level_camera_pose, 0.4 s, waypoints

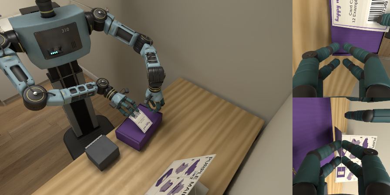R -63 721 615, 78 37 -51, 31 -93 -20, 0, tips 19 -5 130, 19 7 131, -19 6 130, -19 -6 130. L 40 720 649, 0 100 0, -84 0 54, 4, tips 18 10 131, 19 -10 131, -19 -10 131, -19 11 131. Base. Camera 865, 0 70 71, 100 0 0
R484680404578537449531407480000t500500500i500500500m500500500r500500500 L510680412500600500416500554004t500500500i500500500m500500500r500500500 B500500500

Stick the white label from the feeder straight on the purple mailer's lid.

R484682404577537449531407480001t500508496i500485493m500486493r500513493 L509680410500600500416500554004i500499500
